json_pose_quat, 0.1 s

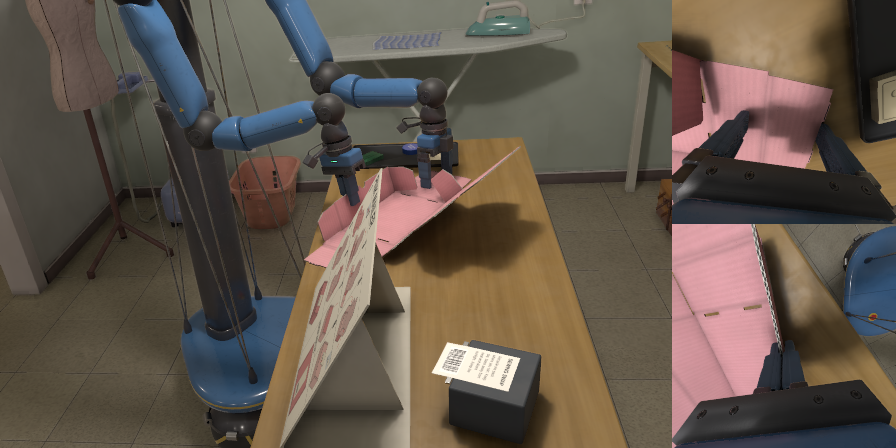R 493 -25 51, 19 1 -98, -98 -3 -19, 6. L 564 244 15, 6 -4 -100, 0 100 -4, 94. Base. Camera 1402 -1096 749, -59 65 -48, 77 63 -10
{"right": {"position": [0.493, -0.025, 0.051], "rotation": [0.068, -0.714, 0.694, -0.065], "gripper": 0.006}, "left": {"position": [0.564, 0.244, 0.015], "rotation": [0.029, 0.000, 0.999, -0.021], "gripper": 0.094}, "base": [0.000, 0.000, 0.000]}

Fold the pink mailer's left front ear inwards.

{"right": {"position": [0.492, -0.024, 0.040], "rotation": [0.063, -0.718, 0.691, -0.059], "gripper": 0.000}, "left": {"position": [0.563, 0.238, 0.016], "rotation": [0.093, -0.005, 0.995, -0.039]}, "base": [0.000, 0.000, -0.001]}
